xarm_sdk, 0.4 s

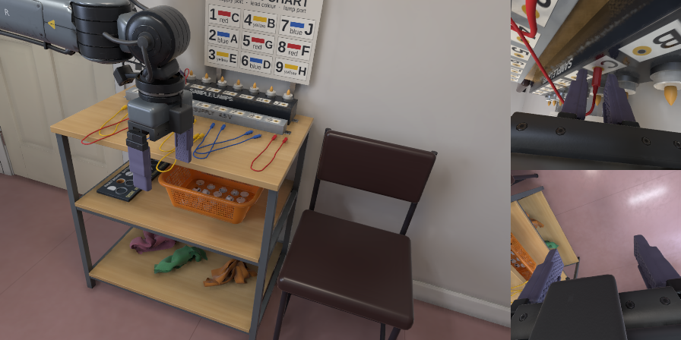R 524 -106 233, 0 0 -100, 0 -100 0, 94. L 21 620 94, 55 41 -73, -60 80 0, 24. Base. Camera 869 -522 564, -34 78 -52, 89 45 9
right.set_servo_cartesian([524.0, -105.7, 233.1, 179.9, 0.0, 0.0])
right.set_gripper_position(850)
left.set_servo_cartesian([21.4, 619.6, 94.4, -179.9, 43.3, -143.0])
left.set_gripper_position(213)
base.move(0.0, 0.0, 0.0)

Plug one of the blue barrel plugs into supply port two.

right.set_servo_cartesian([523.9, -105.2, 232.9, 179.9, 0.0, 0.0])
left.set_servo_cartesian([14.8, 602.2, 173.2, -185.1, 40.2, -149.7])
base.move(-0.1, 0.0, 0.0)
